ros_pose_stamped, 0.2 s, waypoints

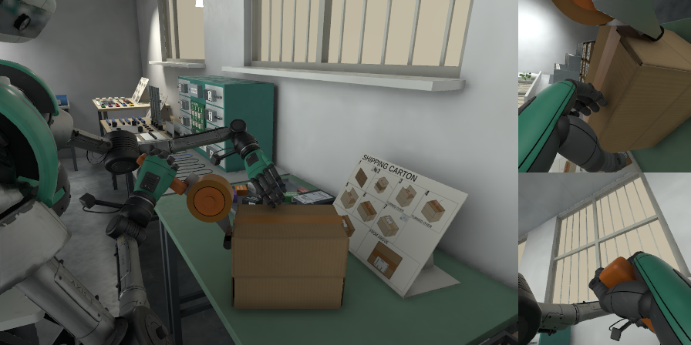R 323 229 331, 46 88 4, 36 -23 90, 0, tips 40 70 99, 20 36 77, 6 34 77, -7 29 76, -18 28 74. L 600 132 207, 49 -33 -81, 48 88 -7, 72, tips 15 -3 124, 21 -90 125, 4 -90 125, -12 -91 121, -27 -90 109. Base. Camera 138 -634 574, 45 83 -31, 88 -47 1
right_pose: {position: {x: 0.3226, y: 0.2294, z: 0.3314}, orientation: {x: 0.308, y: 0.619, z: 0.722, w: 0.016}}
right_gripper: {position: 0.0000}
right_thumb: {thumb_x: 0.0403, thumb_y: 0.0699, thumb_z: 0.0994}
right_index: {index_x: 0.0197, index_y: 0.0357, index_z: 0.0774}
right_middle: {middle_x: 0.0060, middle_y: 0.0343, middle_z: 0.0767}
right_ring: {ring_x: -0.0074, ring_y: 0.0291, ring_z: 0.0757}
right_little: {little_x: -0.0180, little_y: 0.0280, little_z: 0.0744}
left_pose: {position: {x: 0.5996, y: 0.1325, z: 0.2067}, orientation: {x: 0.224, y: 0.924, z: -0.110, w: 0.291}}
left_gripper: {position: 0.0718}
left_thumb: {thumb_x: 0.0153, thumb_y: -0.0034, thumb_z: 0.1244}
left_index: {index_x: 0.0210, index_y: -0.0903, index_z: 0.1247}
left_middle: {middle_x: 0.0036, middle_y: -0.0900, middle_z: 0.1253}
left_ring: {ring_x: -0.0124, ring_y: -0.0908, ring_z: 0.1215}
left_little: {little_x: -0.0270, little_y: -0.0899, little_z: 0.1089}
base: {forward: 0.0000, left: 0.0000, turn_left: 0.000}

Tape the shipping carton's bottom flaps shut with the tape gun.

right_pose: {position: {x: 0.3356, y: 0.2236, z: 0.3351}, orientation: {x: 0.316, y: 0.619, z: 0.719, w: 0.002}}
right_thumb: {thumb_x: 0.0370, thumb_y: 0.0879, thumb_z: 0.0820}
right_index: {index_x: 0.0196, index_y: 0.0343, index_z: 0.0709}
right_middle: {middle_x: 0.0058, middle_y: 0.0347, middle_z: 0.0703}
right_ring: {ring_x: -0.0075, ring_y: 0.0305, ring_z: 0.0707}
right_little: {little_x: -0.0160, little_y: 0.0278, little_z: 0.0689}
left_pose: {position: {x: 0.5997, y: 0.1345, z: 0.1925}, orientation: {x: 0.232, y: 0.925, z: -0.093, w: 0.286}}
left_gripper: {position: 0.0690}
left_thumb: {thumb_x: 0.0154, thumb_y: -0.0037, thumb_z: 0.1239}
left_index: {index_x: 0.0271, index_y: -0.0849, index_z: 0.1254}
left_middle: {middle_x: 0.0037, middle_y: -0.0902, middle_z: 0.1253}
left_ring: {ring_x: -0.0126, ring_y: -0.0910, ring_z: 0.1214}
left_little: {little_x: -0.0278, little_y: -0.0920, little_z: 0.1078}
base: {forward: -0.0001, left: 0.0000, turn_left: 0.000}
